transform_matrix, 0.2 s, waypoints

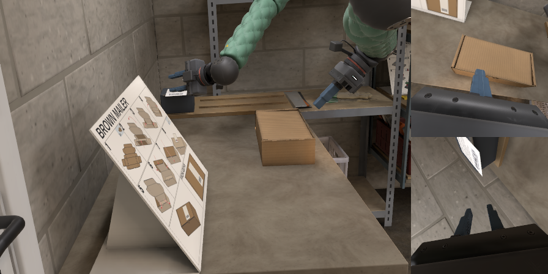R 976 -292 154, 82 -52 -24, -2 40 -92, 34. L 564 24 141, 71 -1 -71, -2 -100 0, 0. Base. Camera 837 1195 463, 3 -95 -32, -100 -1 -6
right matrix: -0.571 -0.021 0.821 0.976 -0.758 0.397 -0.517 -0.292 -0.315 -0.918 -0.242 0.154; gripper: 0.034
left matrix: 0.708 -0.018 0.706 0.564 -0.015 -1.000 -0.011 0.024 0.706 -0.003 -0.708 0.141; gripper: 0.000
base: 0.000 0.000 0.000

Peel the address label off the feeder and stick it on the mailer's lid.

right matrix: -0.683 -0.036 0.729 0.966 -0.702 0.305 -0.643 -0.315 -0.199 -0.952 -0.234 0.152
left matrix: 0.704 -0.017 0.710 0.564 -0.014 -1.000 -0.010 0.024 0.710 -0.003 -0.704 0.140
